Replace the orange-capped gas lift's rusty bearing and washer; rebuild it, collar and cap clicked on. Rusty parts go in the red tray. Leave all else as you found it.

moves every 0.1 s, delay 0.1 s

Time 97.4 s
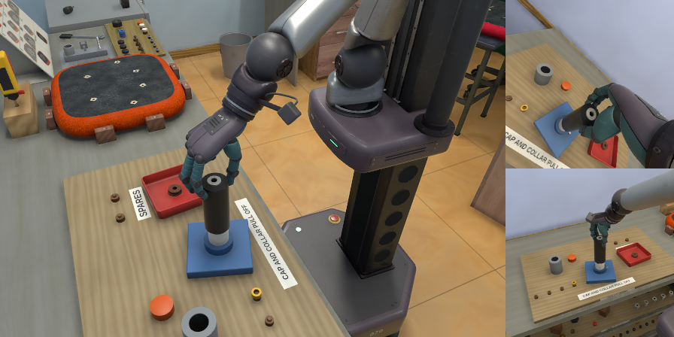C541 R481628381498600499414497449040t514518624i524573625m506574625r490543556l478542551e566532442

R498500500500500498500
R498502500
R499503501
R501505501
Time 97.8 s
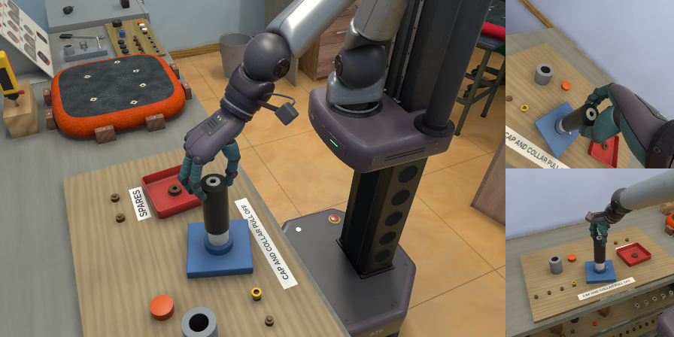C541 R480629380499600499414499449040t514518624i524573625m506574625r490543556l478542551e565532441

R501505502
hold
hold
R500500501
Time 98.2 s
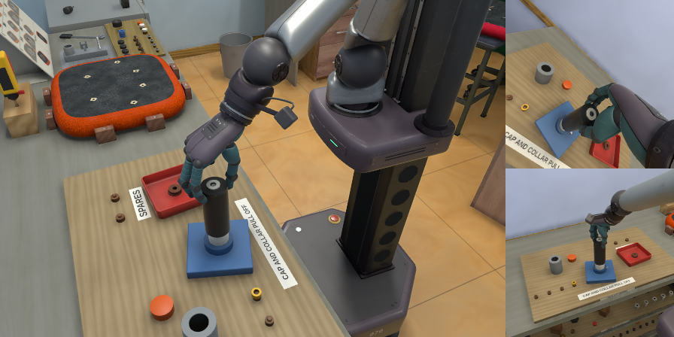C541 R480631380500600499414499449040t514518624i524573625m506574625r490543556l478542551e565532440

hold
hold
hold
R500503501
R500508501
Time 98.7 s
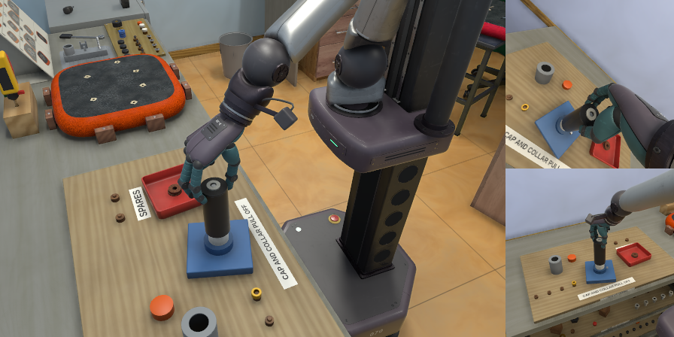C541 R480631380500600499414499449040t514518624i524573625m506574625r490543556l478542551e564533440

R501512502
R501513502
R501513501
R500512501
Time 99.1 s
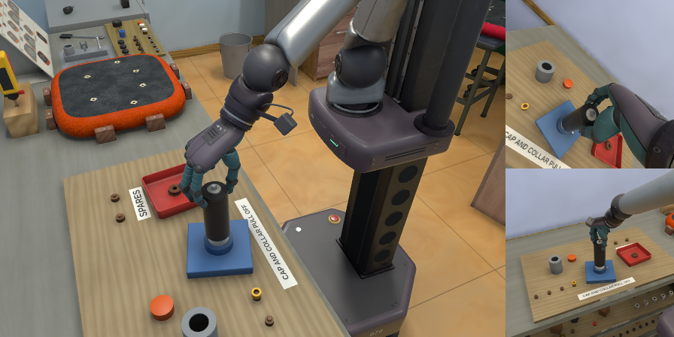C541 R480634380499600499414499449040t514518624i524573625m506574625r490543556l478542551e563533438

R501509501
hold
hold
hold
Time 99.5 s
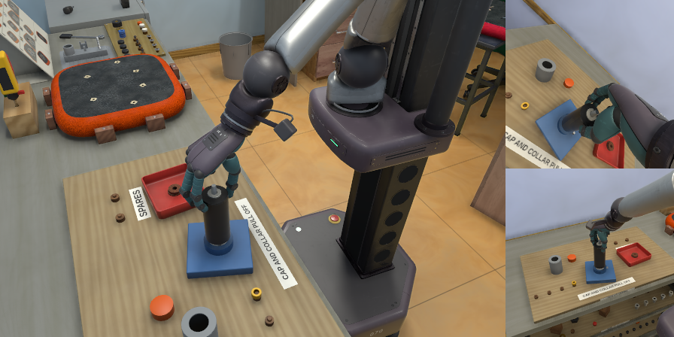C541 R480636380499600498414499449040t514518624i524573625m506574625r490543556l478542551e563533437

R500502502t503522495i498489498m500489497
R500498502t501500500i500500501m500499500
Rt500498500i500502500m500502500
R501498501t500496500i500504500m500504500
R501498501500500501500t500490499i500510499m500510500r500499502l500499501
R501498501499500502500t500489499i500513500m500513500r500498506l501498505
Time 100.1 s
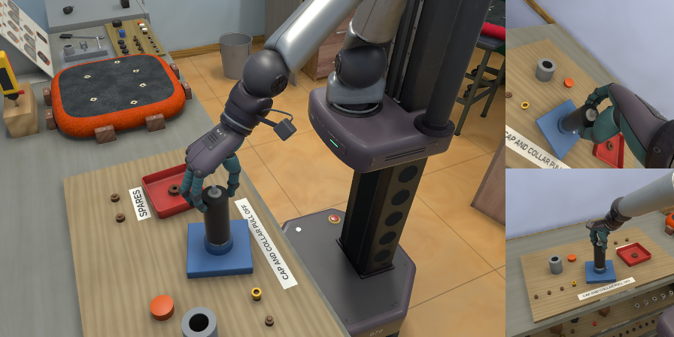C541 R480636380500600499414499449047t515514624i524576625m506577625r490543556l478542551e563533438

Rt500494500i500508500m500507500r500499504l500499504
Rt500499500r500497504l501498504
Ri500499500r500499505l501499504
Rt500502500l501499504
